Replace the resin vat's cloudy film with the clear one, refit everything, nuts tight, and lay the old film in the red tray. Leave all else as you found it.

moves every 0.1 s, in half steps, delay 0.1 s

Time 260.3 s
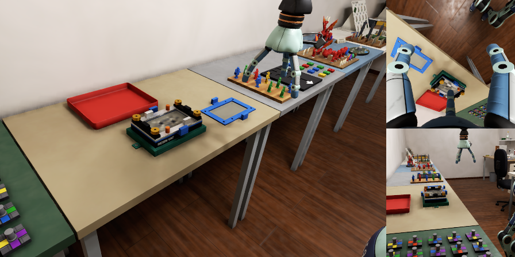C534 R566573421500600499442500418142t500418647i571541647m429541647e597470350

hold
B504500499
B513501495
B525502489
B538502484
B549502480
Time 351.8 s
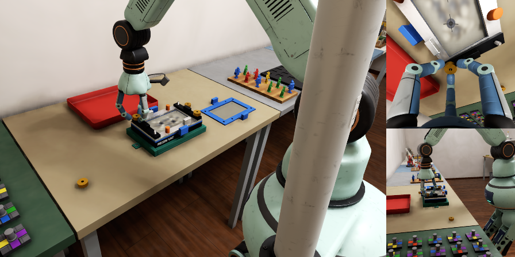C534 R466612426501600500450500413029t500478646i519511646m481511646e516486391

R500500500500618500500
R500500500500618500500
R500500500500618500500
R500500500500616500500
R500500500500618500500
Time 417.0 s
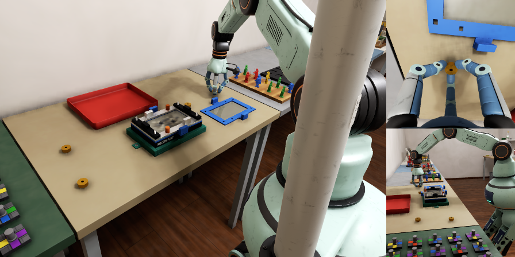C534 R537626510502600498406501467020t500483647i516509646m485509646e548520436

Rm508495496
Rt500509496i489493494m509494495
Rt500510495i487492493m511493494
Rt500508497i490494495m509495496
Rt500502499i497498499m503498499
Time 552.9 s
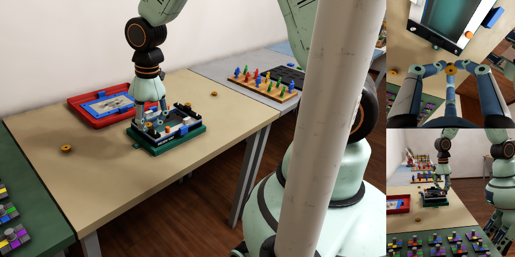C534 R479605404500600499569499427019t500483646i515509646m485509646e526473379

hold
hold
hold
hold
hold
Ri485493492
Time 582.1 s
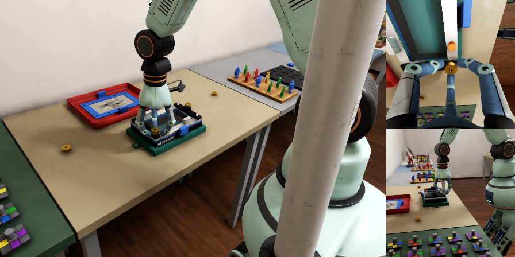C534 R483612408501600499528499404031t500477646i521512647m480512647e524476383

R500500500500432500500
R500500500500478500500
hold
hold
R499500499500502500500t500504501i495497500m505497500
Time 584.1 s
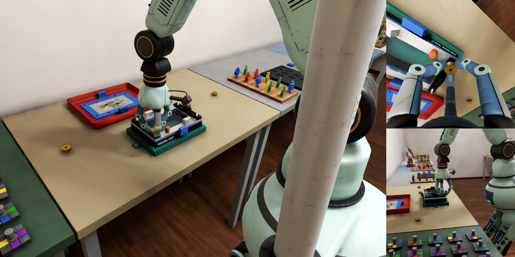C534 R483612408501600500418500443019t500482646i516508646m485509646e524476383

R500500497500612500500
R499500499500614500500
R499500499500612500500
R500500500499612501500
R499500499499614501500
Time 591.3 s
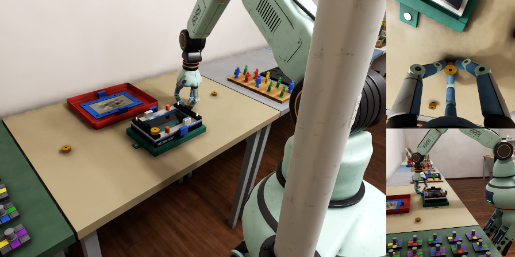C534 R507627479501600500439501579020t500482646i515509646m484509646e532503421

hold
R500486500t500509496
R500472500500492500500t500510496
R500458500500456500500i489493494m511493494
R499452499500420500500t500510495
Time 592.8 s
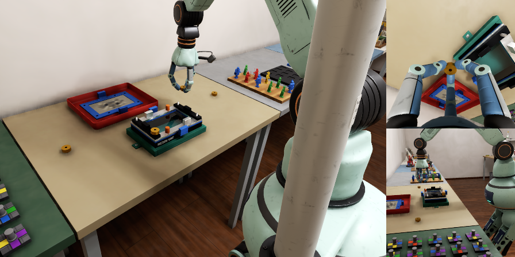C534 R501603465500600500453500412019t500483646i515509646m485509646e534485407

R481500455500404500500
R484500461499416501500
R490500477499450501500
R498500494
R500500500
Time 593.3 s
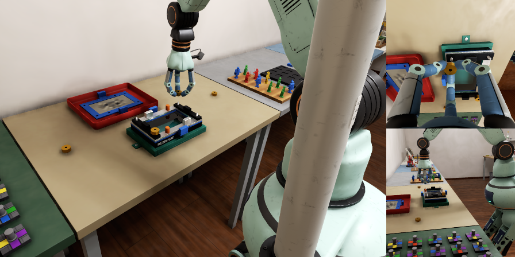C534 R498603456500600500520499402019t500483646i515509646m485509646e533482401

hold
hold
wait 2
R501510499501492499500
R503518497501486499500
R502522496500484500500
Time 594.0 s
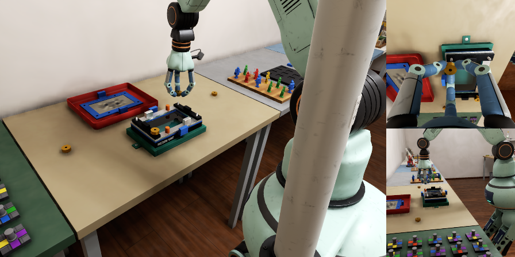C534 R498604456500600500522500402019t500483646i515509646m485509646e532482401

R501520499500484500500
R500514500i486490491m513490492
R501508499
R501510499
R500512500
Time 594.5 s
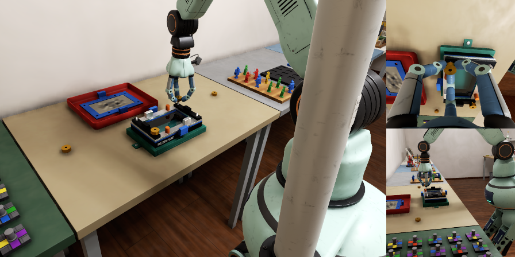C534 R498608455501600500531500405019t500482646i515509646m484509646e531484403

R500514500
R500512500
hold
R500502500
hold
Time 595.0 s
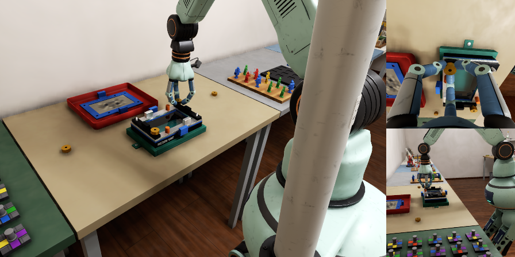C534 R498611455500600500531500405019t500482646i515509646m484508646e531485404

Ri487491492
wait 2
R500504500500548500500
R500504500499598501500
R499504499500618503500
R499504499500620500500
R500504500500618500500
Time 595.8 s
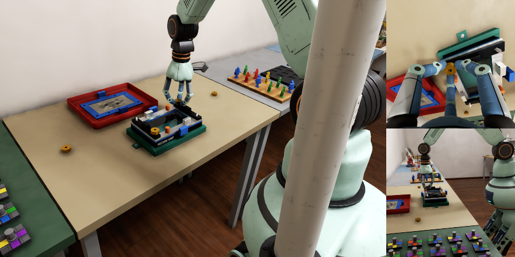C534 R498611455500600500473500404019t500482646i515508645m485509645e531485404

R499504501499618501500
R499504501499620501500
R499504501499620499500
R499504501499620499500
R499504501500616500500
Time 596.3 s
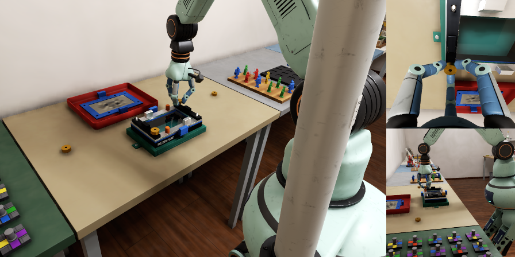C534 R498611455501600500402501482019t500482646i515508645m485509645e530486404

R501504501500616500500
R500504503500618500500t500513494i487491493m512490493
R500504503500620500500
R501502501501620501500
R501502501501618501500
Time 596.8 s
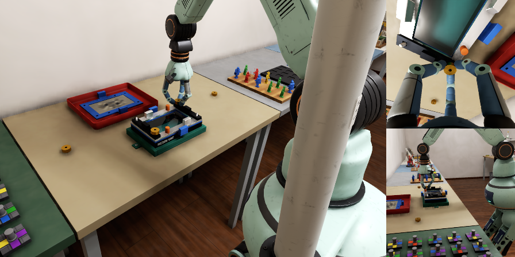C534 R498612456502600499441502580019t500482646i516508645m485509645e530486405

R501504501500618500500
R501504501499618501500
R501502501500620500500m511489493
R501502501500620500500
R501504501500620500500
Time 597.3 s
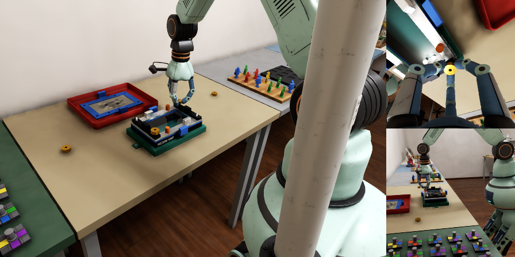C534 R498612456501600498546501589019t500482646i516508646m485509645e530486405

R503502500500616500500
R503502500500618500500
R501504499500620500500
R501502499500620500500
R501502499500618500500
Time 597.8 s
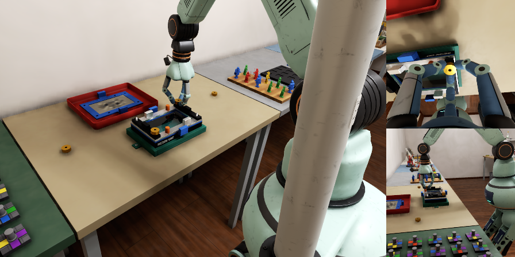C534 R498612456500600499600500498019t500482646i515508645m485508645e531486405

R501502499499608499500
R500502500499568499500
hold
hold
R500502500500500500500
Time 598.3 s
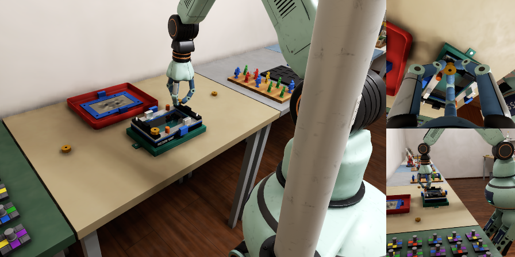C534 R498612455500600499571500429019t500482646i515508645m484508645e531486405

hold
Rt500510495i490494495m509492495
R500500500t500504499i496498499m503497499
R499498501500488497500t500499500i501500500m499500500
R499500501500446497500t500497500i503501500m497501500
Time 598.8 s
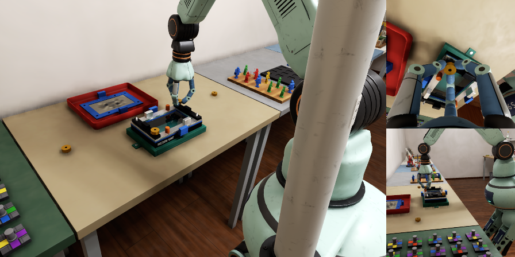C534 R498611455500600499571500430021t500481646i516508646m484509646e531485404

R499500501500404500500
R500500500500388500500
R500500500500382500500t500499500i501501500m500501500
R500500500500382500500i501501500m500501500
R500500500500384500500t500499500i501502500m499502500
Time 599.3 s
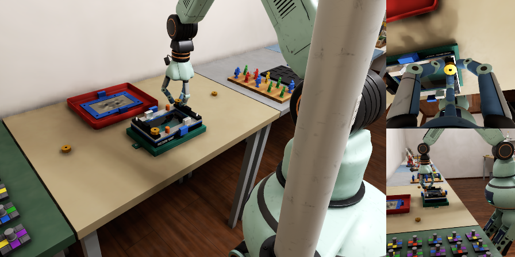C534 R498611456501600499596499527027t500478646i518510646m482510646e530486404

R500500500500384500500t500499500i501501500
R500500500500384500500i501501501m499501501
R500500500500384500500m499501501
R500500500500382500500
R500500500500384500500
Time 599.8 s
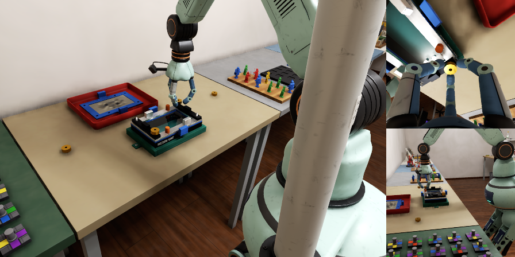C534 R498611456501600500529500596030t500477646i520511647m480512647e530486404

R500500500499384499500
R500500500499384499500
R500500500500382500500
R500500500500382500500
R500500500500382500500
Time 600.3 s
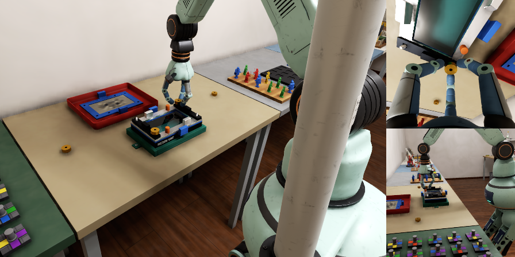C534 R498611456501600500427501568030t500477646i520511647m480512647e530486404

R500500500500384500500
R500500500500382500500
R500500500499382499500
R500500500499382499500
R500500500500384500500
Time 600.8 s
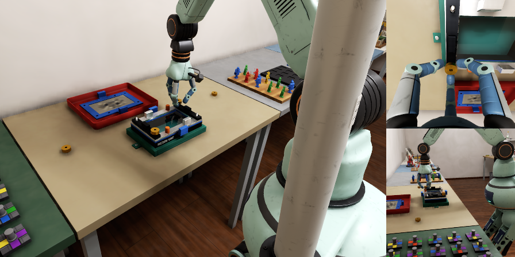C534 R498611456501600499407501463030t500477646i520511647m480512647e530486404

R500500500501386501500
R500500500500382500500
R500500500500382500500
R500500500500384500500
R500500500500392500500
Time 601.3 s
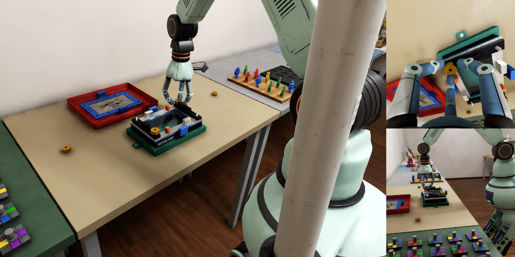C534 R498611456500600499492499400030t500477646i520511647m480512647e530486404

R500500500500432500500
R500500500500476500500
hold
hold
R500500500500502500500t500504500i495497500m504497500
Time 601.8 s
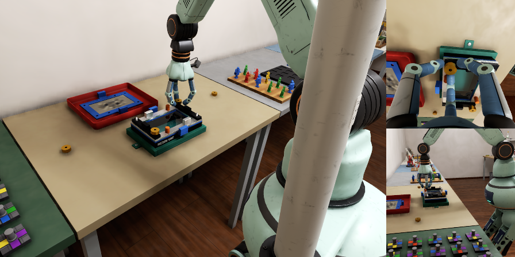C534 R498611455501600499533499406030t500477646i520511647m480512647e530486404

R497500500500504500500
Rt500504501i495497500m505497500
R500502500500504500500t500500501i499500500m505497500
Rt500501500i497499499m501500500
R500502500500510500500t500505498i492496497m506497497
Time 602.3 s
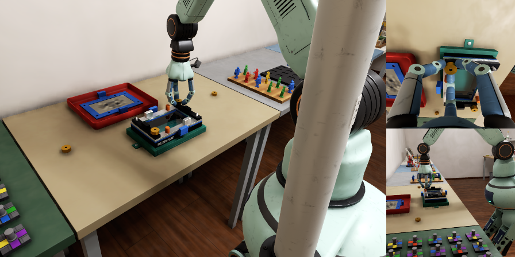C534 R498611455501600499530499405023t500480647i517509648m484509647e530486404

R500500500500552500500t500510496i487493494m511494494
R500500500500594500500t500508496i488494494m510494494
R500500500500612500500t500508496
R500500500500618500500t500509496i486494493m511493494
R499500501500616500500t500510495i485494492m512492493
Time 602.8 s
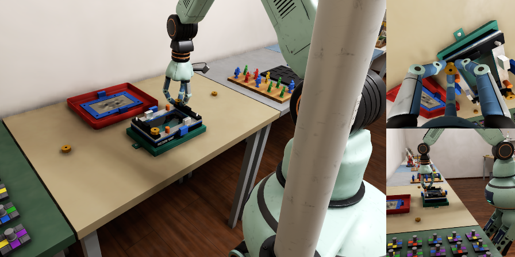C534 R498612455500600499460499408020t500482646i516508647m485509646e530486405

R499500501500616500500m513491493
R500500500500618500500
R500500500500618500500
R499500501500618500500i485494493
R499500501500616500500
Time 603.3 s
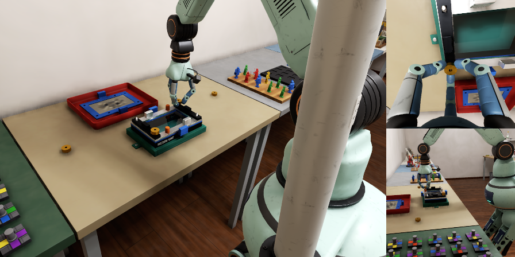C534 R498612455500600499400500495020t500482646i516508647m485509646e530486404

R500500500500618500500
R500500500500618500500
R500500500500618500500
R500500500500616500500
R500500500500616500500
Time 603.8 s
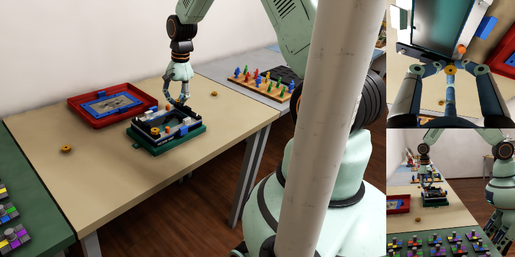C534 R498612455501600500452501588020t500482646i516508647m485509646e530486405

R500500500500616500500
R500500500500616500500
R500500500500618500500
R500500500500620500500
R500500500500616500500i485495493
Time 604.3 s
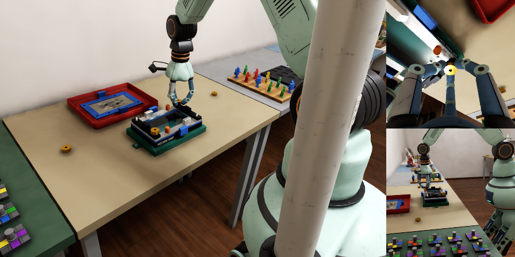C534 R498612456501600499566500575020t500482646i515508647m485509646e530486405

R500500500500618500500
R500500500501618501500
R500500500501616501500
R500500500500618500500
R499500499500620500500
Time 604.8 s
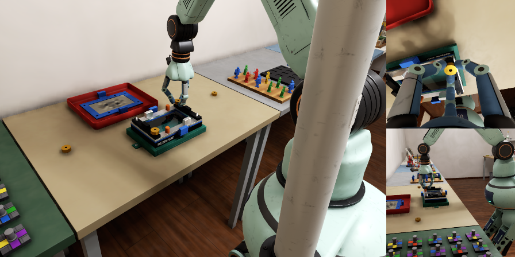C534 R498612456500600499599500485020t500482646i515508647m484509646e530486405

R499500499500610500500
R500500500500568500500
R500500500500524500500
Rt500508497i487496494m511492494
Rt500507497i489497495m509493495
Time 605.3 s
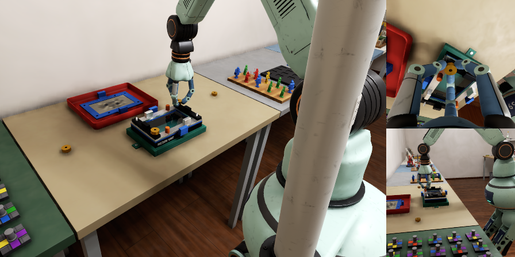C534 R498612456500600500570499428020t500482646i515508647m485509646e530486405

Rt500505498i491498497m507495496
R499500499500498500500t500502499i497499499m503498499
R499498499500488500500t500499500i501500500m500501500
R499498499500448500500t500497500i503501500m498502500
R500500500500406500500t500497500i503502500m497502500
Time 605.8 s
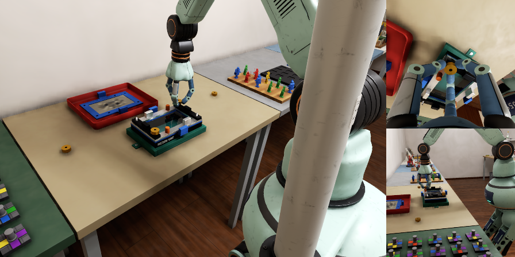C534 R498612455500600500576499435023t500480646i517509647m483509647e530486404

R500500500500388500500
R500500500500382500500i502501500m498501500
R500500500500382500500
R500500500500384500500t500499500m499501500
R500500500500382500500
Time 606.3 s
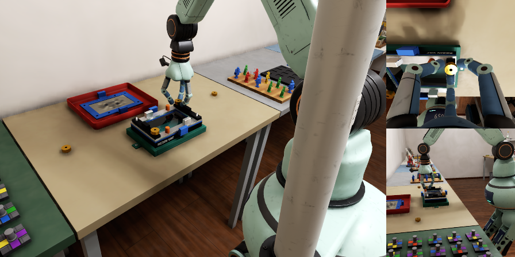C534 R498612455500600499593500536029t500478646i520511647m480511647e530486404

R500500500500382500500
R500500500500382500500
R500500500500382500500
R500500500500384500500
R500500500500382500500
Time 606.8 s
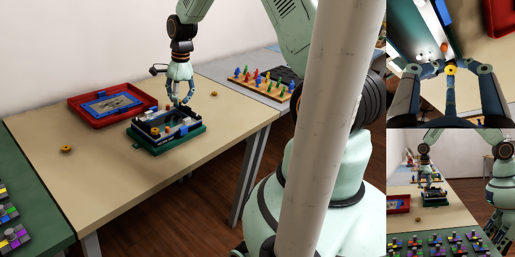C534 R498612455500600499508500600030t500477646i520511647m480512647e530486404

R500500500500382500500
R501500501500380500500
R501500501500382500500
R500500500501382499500
R500500500501382499500
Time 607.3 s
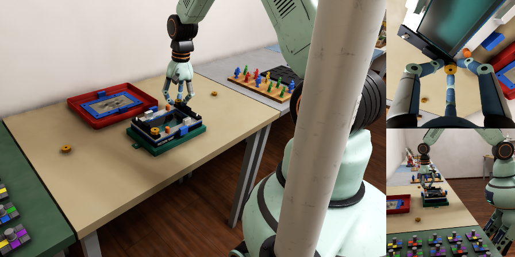C534 R498612456500600499414500550030t500477646i520511647m480512647e530486404

R499500499499382499500
R500500500499382499500
R499500501500382500500
R500500500500382500500
R500500500500384500500
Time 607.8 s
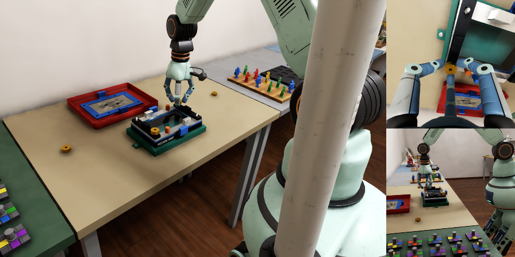C534 R498611456501600499418500443030t500477646i520511647m480512647e530486405

R500500500500384500500
R500500500500382500500
R500500500500382500500
R500500500500390500500
R500500500500430500500
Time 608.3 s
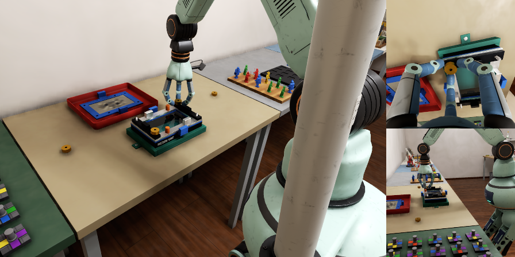C534 R498612455501600499513499401030t500477646i520511647m480512647e530486405

hold
hold
hold
Rt500505500i494497499m505497500
R500502500500502500500
R500502500500504500500t500505500m505497500
